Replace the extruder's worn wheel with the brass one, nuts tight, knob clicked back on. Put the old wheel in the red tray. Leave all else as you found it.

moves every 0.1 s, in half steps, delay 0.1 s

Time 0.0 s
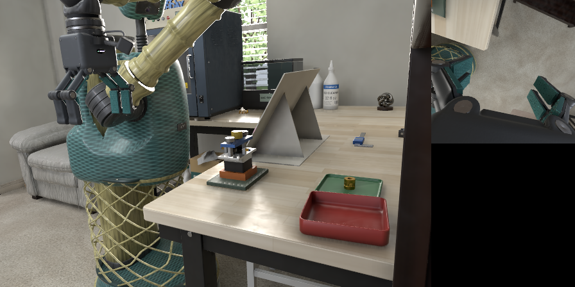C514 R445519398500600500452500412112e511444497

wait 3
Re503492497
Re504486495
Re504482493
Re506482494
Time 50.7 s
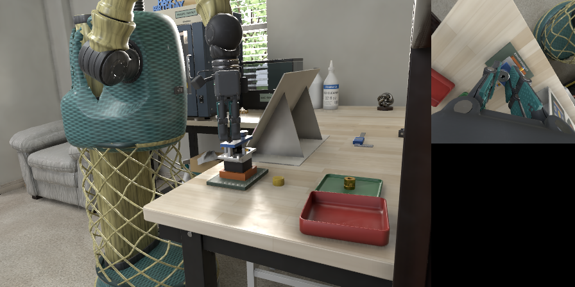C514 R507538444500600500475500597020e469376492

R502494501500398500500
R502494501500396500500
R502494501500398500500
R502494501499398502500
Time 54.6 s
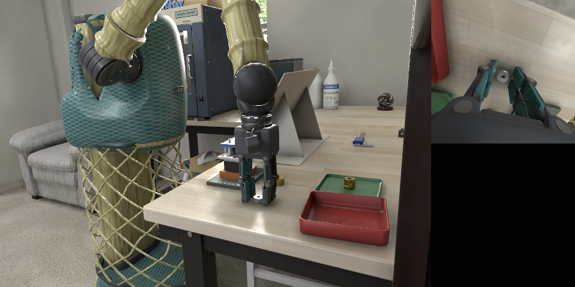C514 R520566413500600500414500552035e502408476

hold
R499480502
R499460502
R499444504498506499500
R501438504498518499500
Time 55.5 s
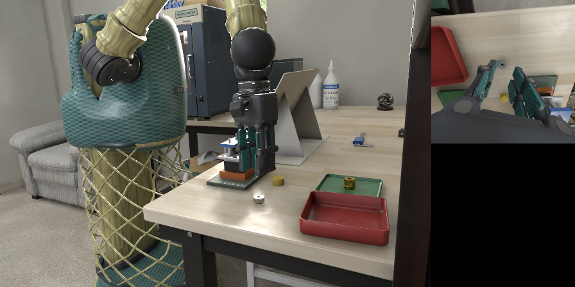C514 R520547414500600500453500588035e506403497

R498458512500592500500e524510562
R498462512500586500500e500492538
R498464514500584500500e476472515
R499466516500584500500e461460502
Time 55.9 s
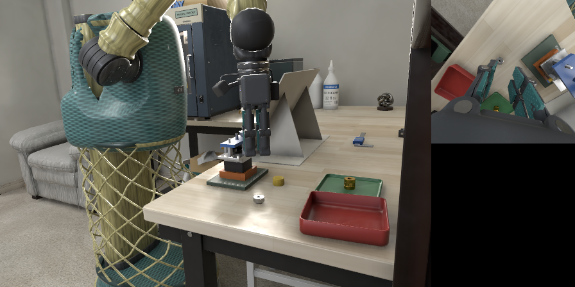C514 R519539417500600499517500598035e506401507

R498466520500584500500e456456499
R498470525502582501500e456458501
R499474529500584500500e467466512
R498480533500586500500e472472516
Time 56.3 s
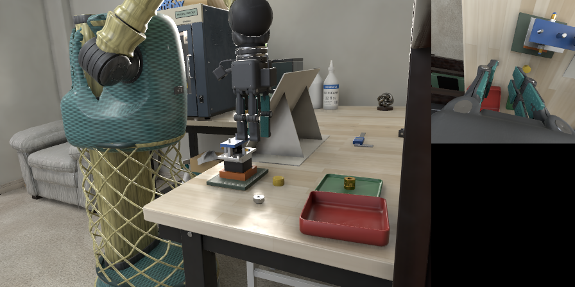C514 R519532422500600500572500569035e498392508

R500486540500588500500e467470511
R500492540501588498500e463470505
R497498541501588498500e474478510
R497500541502588501500e477480512
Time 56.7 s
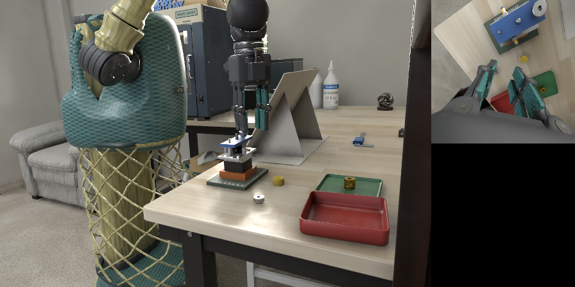C514 R519531431500600500600500510035e491387511

R497498543502586501500e481484515
R497498541500588500500e481484515
R497500541500588500500e476482509
R499500542501588498500e481484513
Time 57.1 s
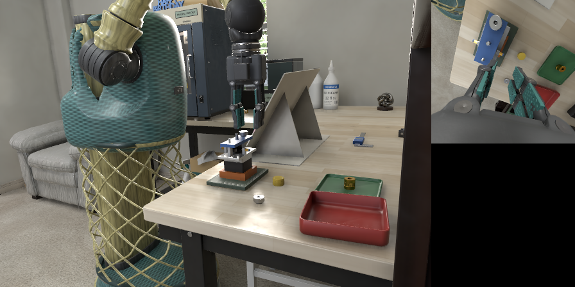C514 R518530440500600500585500447035e486383514

R499500542501588498500e481486515
R499498542500588500500e484488518
R497500541502586501500e482488515
R497500541502586501500e482486511
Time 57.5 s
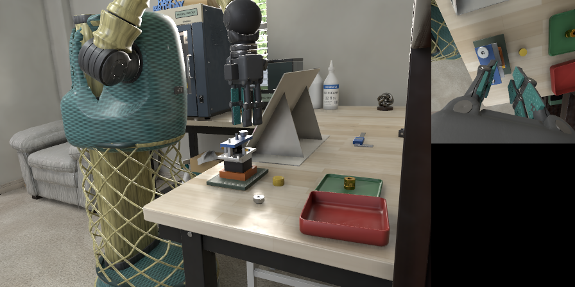C514 R518530449500600500534500406035e483380518

R497502541500588500500e485488514
R497502541500588500500e483488513
R499506542501566498500e488492513
R498510539501536498500e491496510
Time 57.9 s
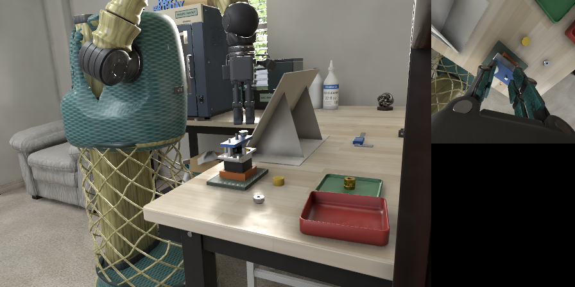C514 R517531458500600500475500403035e480378521

R498510527502514501500e493496502
R501504511502504501500e497498497
Re499498497
R500500500500500500500
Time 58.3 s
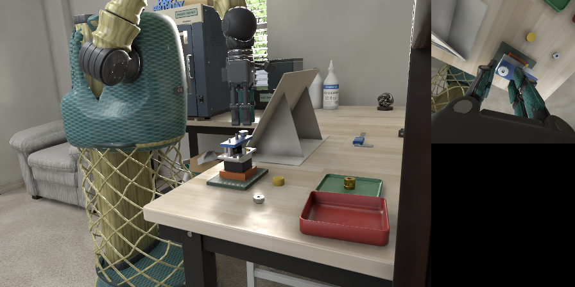C514 R517532461500600500469500405035e479378521

hold
hold
hold
hold
R500514500500500500496
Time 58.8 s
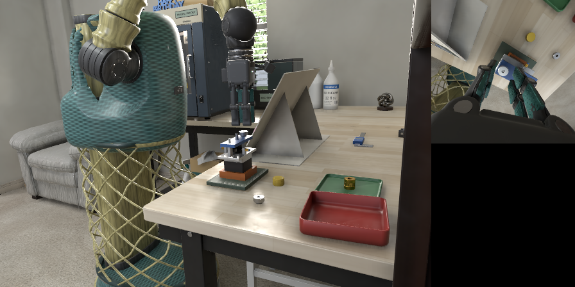C514 R517533461500600500469500405035e479378522

R499530502
R499534502e515510473
R500526500
hold
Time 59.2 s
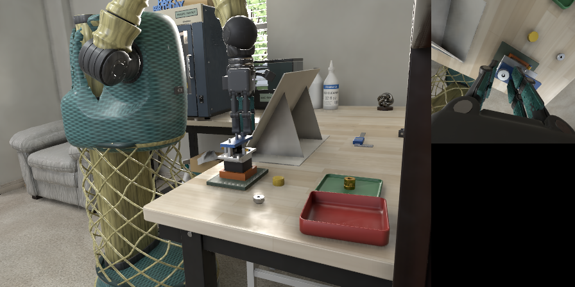C514 R517539461500600500469500405031e482380517

hold
R500500500
hold
R500500500500500500481
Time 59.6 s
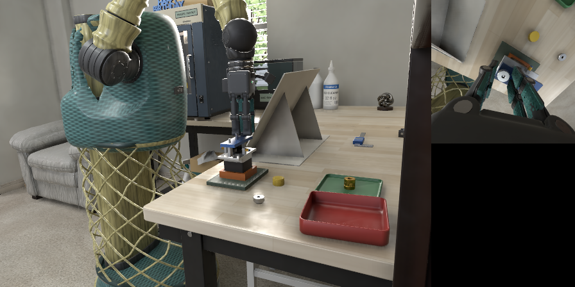C514 R517539461500600500469500405031e483380516

hold
hold
hold
R501500503500494500500
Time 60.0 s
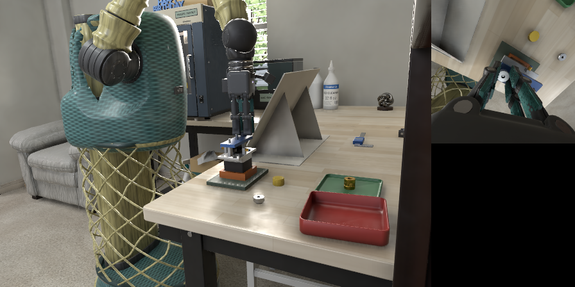C514 R517539461500600500469500405020e483380516

R501500503500462500500
R502500501500428500500e479490466
R500500500500406500500
R500500500500396500500
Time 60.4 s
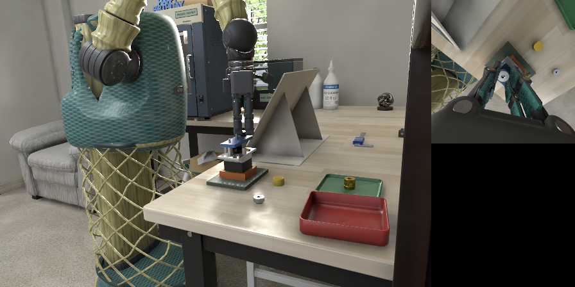C514 R517539461500600500515500401020e479378511

R502500501502394501500
R502500501502398501500
R502500501503400499500
R502500501501400498500
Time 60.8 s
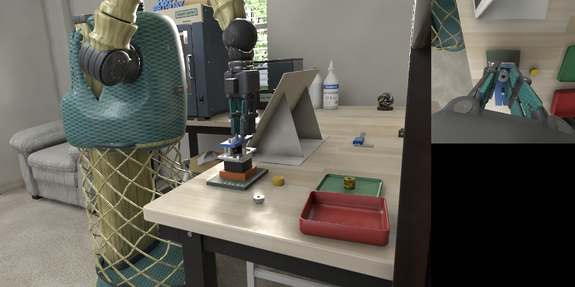C514 R517539461500600500580500441020e473377501

R502500501500402500500
R502500501500400500500
R502500501500400500500
R502500501500400500500
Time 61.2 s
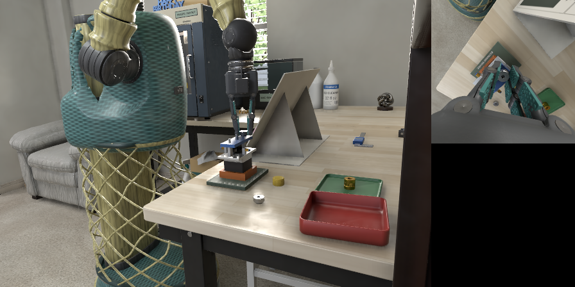C514 R517539461500600500599500512020e473377501

R502500501500400500500
R502500501500400500500
R502500501500400500500
R502500501500400500500
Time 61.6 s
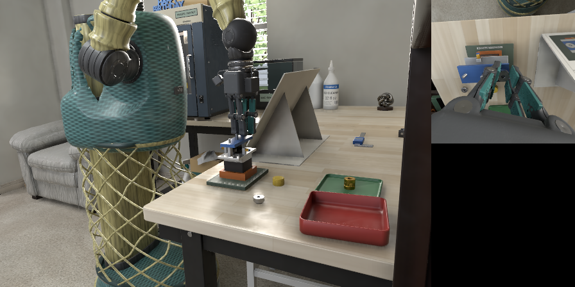C514 R517539461500600500564500577020e473376501

R502500501500400500500
R502500501500400500500
R502500501498400499500
R502500501498400499500
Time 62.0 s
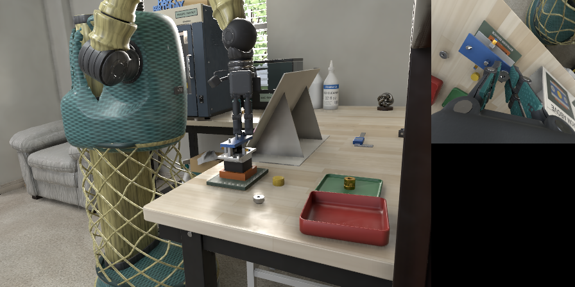C514 R517539461500600500494500600020e473376501

R502500501500400500500
R502500501500400500500
R502500501500402500500
R502500501500400500500
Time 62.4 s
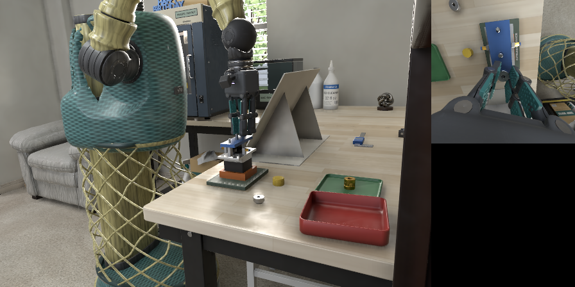C514 R517539461500600500427500569020e473376500

R502500501498400499500
R502500501498402499500
R502500501500406500500
R502500501500416500500
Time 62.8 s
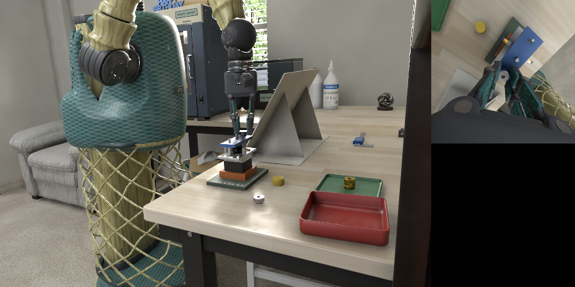C514 R517539461500600500400500502020e473376500

R502500501500448500500
hold
hold
hold
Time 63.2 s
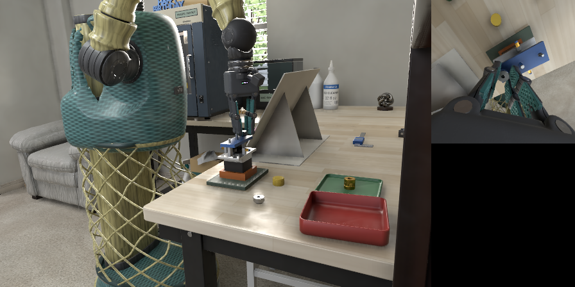C514 R517539461500600501402500478020e473376500

R502500501500500500510
hold
hold
hold
hold
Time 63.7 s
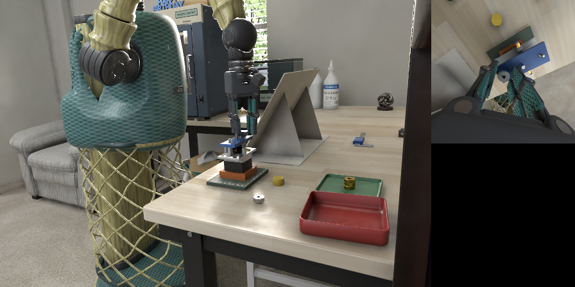C514 R517539461500600501402500478030e473376500

hold
R499488502500538500500e526502563
R499478502500578500500e539506601
R501480504497592501500e538512592
R500490500500590500500e530514564
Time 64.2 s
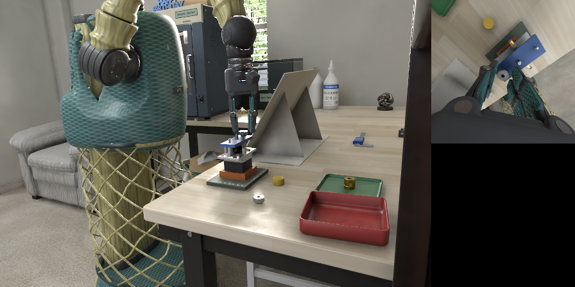C514 R517536462500600500401500516030e479378516

R499498496500590500500e516508530
R501500498500590500500e503502505
R499498502500590500500e500500500
R499498502500590500500e501500503
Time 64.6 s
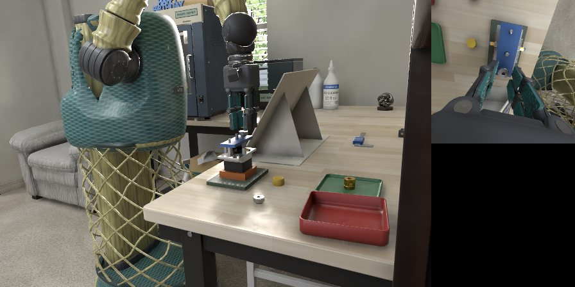C514 R517536461500600500433500575030e481379520

R500500500500592500500e498500499
R500502500500592500500e499500497
R500500500500590500500e500500500
R500498500500590500500e500498500
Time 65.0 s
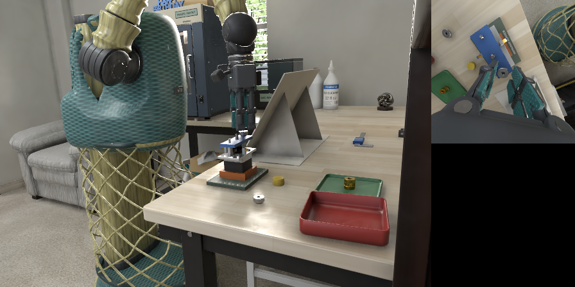C514 R517536461500600500496500600030e481379520

R500500500498592499500e499498497
R500500500498590499500e500500500
R499500502501590498500e499500502
R499500502501592498500e499500497
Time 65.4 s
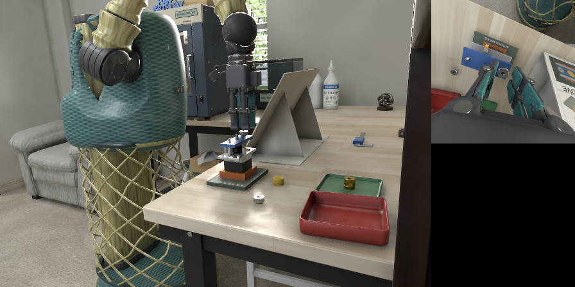C514 R517536461500600500561500580030e481379520

R500500500500590500500e499500497
R500500500500590500500e500500500
R502500501500590500500e503502503
R500498500500592500500e500500500
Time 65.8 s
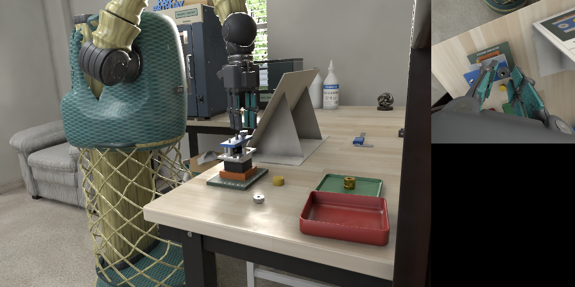C514 R517536461500600500597500523030e481379520

R499498502500590500500e498500499
R500500500500590500500e500500500
R500500500500590500500e501500498
R500500500500592500500e499498497
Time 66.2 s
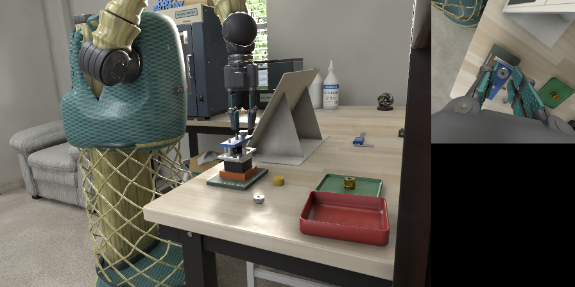C514 R517536461500600500590500456030e481379520

R500500500501592498500e500500500
R499502502501592498500e504502501
R499506502500590500500e505502497
R500514500500590500500e507506490
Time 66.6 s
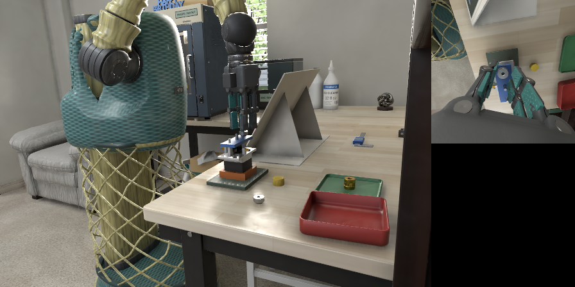C514 R517536461500600500541500409030e481379519

R500520500500584500500e513510492
R500514500500554500500e513508498
Re506504500
hold
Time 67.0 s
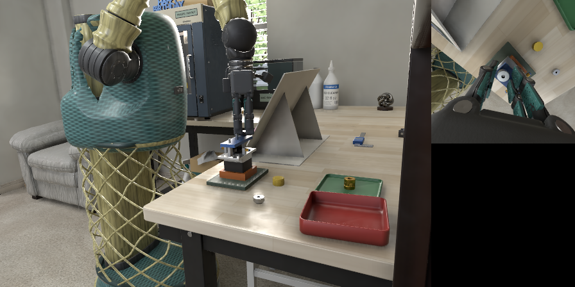C514 R517539461500600500493500400030e484381518

hold
R500500500500500500482
hold
hold
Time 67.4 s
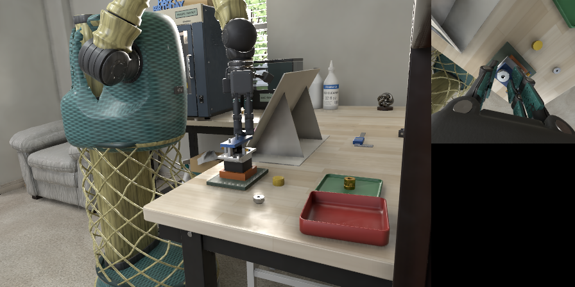C514 R517539461500600500492500400022e484381519

hold
R499500502500494500500
R499500502500462500500e484490472
R499500502500428500500e477488461
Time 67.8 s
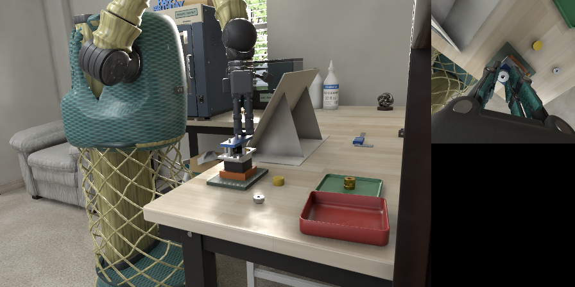C514 R517539461500600500498500400020e482380516

R499500502502414501500
R500500500502410501500
R500500500500408500500
R500500500500404500500
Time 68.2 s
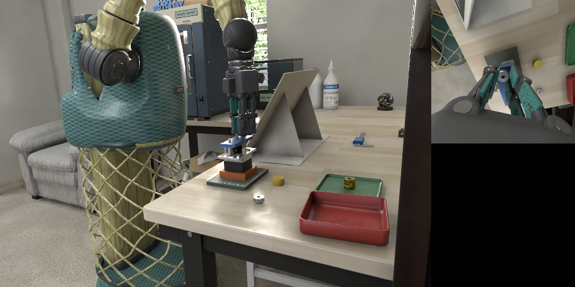C514 R517539461500600500559500419020e477377507

R500500500502400501500
R500500500502398501500
R500500500500398500500
R500500500500400500500
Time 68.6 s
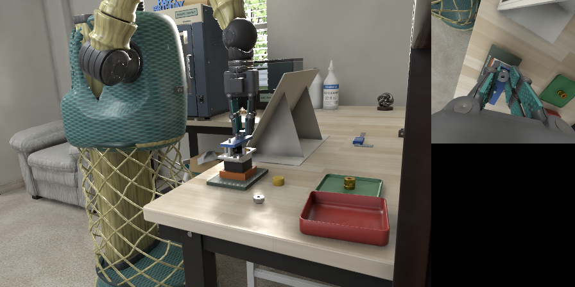C514 R517539461500600500598500482020e473376501

R500500500500400500500
R500500500500400500500
R500500500500398500500
R502500501500398500500
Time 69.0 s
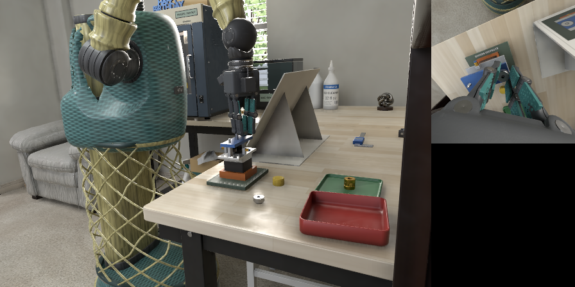C514 R517539461500600500584500555020e473376501

R502500501500398500500
R502500501500400500500
R502500501500398500500
R502500501498398499500
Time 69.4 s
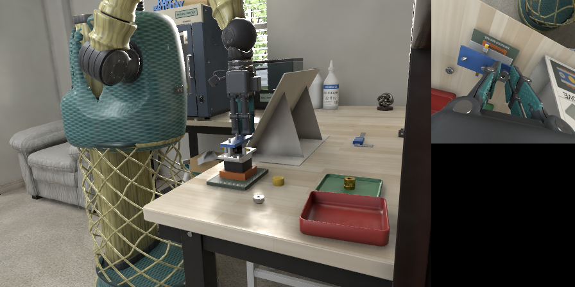C514 R517539461500600500523500597020e473376501

R502500501498398499500
R502500501499398502500
R502500501499400502500
R502500501500398500500
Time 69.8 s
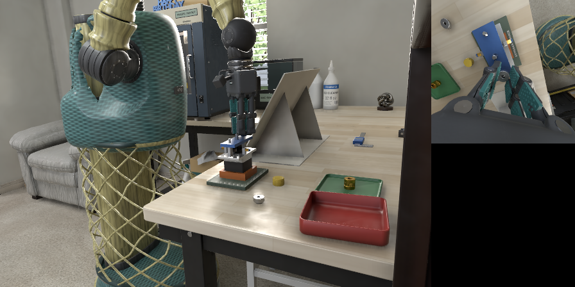C514 R517539461500600500448500586020e473376501

R502500501500398500500
R502500501500400500500
R501500503500400500500
R501500503500398500500
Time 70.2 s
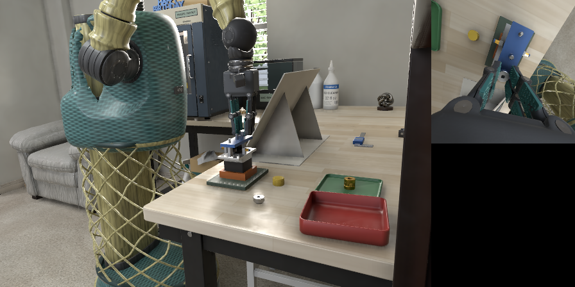C514 R517539461500600500403500526020e473376501

R501500503500400500500
R501500503500406500500
R501500503500430500500
R501500503500466500500
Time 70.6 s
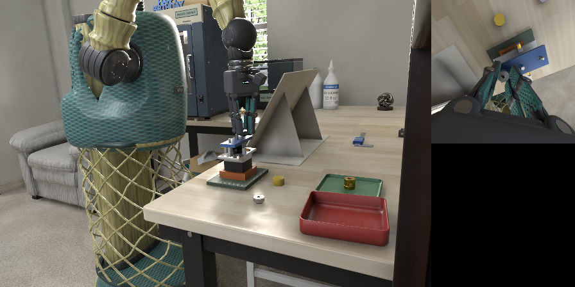C514 R517539461500600500410500457020e473376501

hold
hold
R500500500500500500500
hold
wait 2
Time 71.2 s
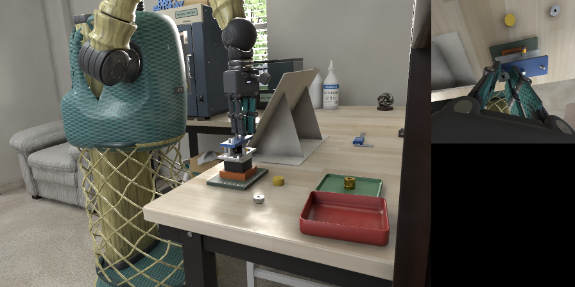C514 R517539461500600500414500449020e473376501

R500500500500500500510
hold
hold
hold
hold
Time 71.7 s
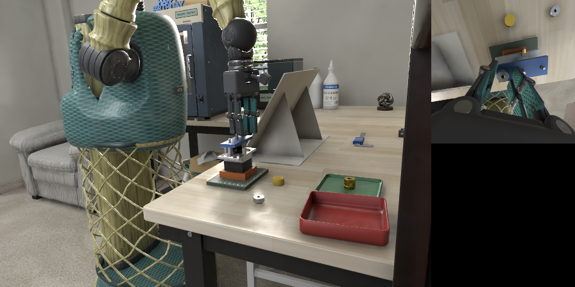C514 R517539461500600500414500449031e473376501

hold
R501488503500540500500
R501480503500578500500
R501480503500596500500
R499490502500606500500
